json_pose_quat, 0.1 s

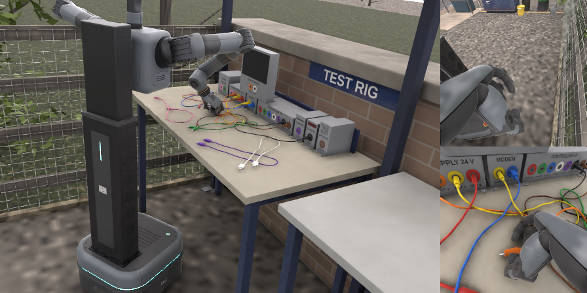R 495 -128 844, 34 32 -88, 30 -93 -22, 13, tips 17 26 107, 26 67 109, 6 44 74, -13 40 71. L 281 439 991, 5 47 -88, 97 18 15, 18, tips 17 -22 108, 26 -71 109, 6 -44 74, -13 -41 66. Base. Camera -1252 -1207 1568, 79 46 -41, 53 -85 7
{"right": {"position": [0.495, -0.128, 0.844], "rotation": [0.142, -0.962, -0.129, -0.196], "gripper": 0.013, "thumb": [0.017, 0.026, 0.107], "index": [0.026, 0.067, 0.109], "middle": [0.006, 0.044, 0.074], "ring": [-0.013, 0.040, 0.071]}, "left": {"position": [0.281, 0.439, 0.991], "rotation": [0.131, -0.606, -0.757, -0.206], "gripper": 0.018, "thumb": [0.017, -0.022, 0.108], "index": [0.026, -0.071, 0.109], "middle": [0.006, -0.044, 0.074], "ring": [-0.013, -0.041, 0.066]}, "base": [0.000, 0.000, 0.000]}

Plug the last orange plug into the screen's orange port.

{"right": {"position": [0.495, -0.130, 0.846], "rotation": [0.144, -0.961, -0.130, -0.197], "thumb": [0.017, 0.025, 0.108], "middle": [0.006, 0.043, 0.074], "ring": [-0.013, 0.041, 0.070]}, "left": {"position": [0.281, 0.438, 0.992]}}
